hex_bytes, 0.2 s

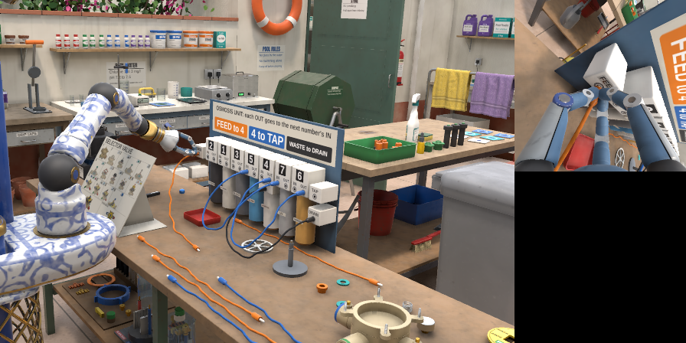R -241 523 2211, 80 46 39, 59 -44 -68, 0, tips 0 -10 147, 5 2 145, -5 7 147. Base. Camera 741, 1 26 97, 100 -4 0

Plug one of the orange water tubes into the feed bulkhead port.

7DC7E97BB800800800FFF8008137EF7F27F97F38077F97F3800800800
